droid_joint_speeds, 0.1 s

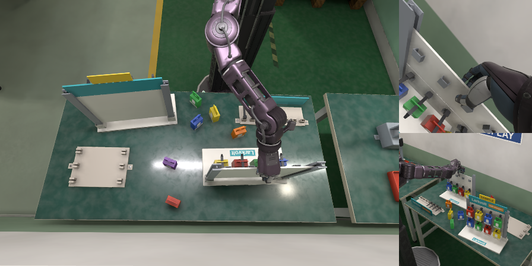R joints 65 27 -75 53 48 -45 36, 681 -188 266, 4 0 -100, 100 0 4, 27, tips 13 18 104, 19 58 105, 2 57 105, -8 33 52, -17 32 48. Torso joints 823. Base. Camera 746 -446 920, -33 11 -94, 20 98 4

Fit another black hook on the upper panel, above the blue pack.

[0.00, 0.00, 0.00, 0.00, 0.00, 0.00, 0.00, 0.66, 0.000, 0.000, 0.000, 0.000, 0.000, 0.000, 0.000, 0.000, 0.000, 0.000, 0.001, 0.010, 0.000, 0.000, 0.000, 0.000, 0.000, 0.000, 0.00]
